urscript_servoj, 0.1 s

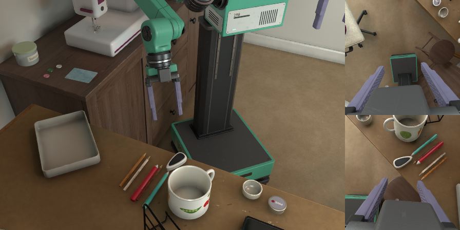R joints 43 122 -53 133 93 -48 26, 390 -426 129, 42 -1 -91, -5 -100 0, 64. L joints 131 -9 -95 36 125 -115 51, 476 -17 386, 0 0 -100, 0 -100 0, 80. Torso joints 650. Camera 1092 -668 774, -70 26 -66, 34 94 0
servoj([0.7468, 2.1256, -0.9245, 2.3291, 1.6156, -0.8326, 0.4455]) # right
rq_move(51) # right
servoj([2.2891, -0.1602, -1.6592, 0.6275, 2.1823, -2.0107, 0.8961]) # left
rq_move(0) # left
set_torso([0.650])

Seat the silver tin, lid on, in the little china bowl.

servoj([0.6431, 1.8906, -0.7663, 2.2455, 1.4525, -0.9559, 0.6124]) # right
servoj([2.2906, -0.1586, -1.6587, 0.6299, 2.1842, -2.0118, 0.8979]) # left
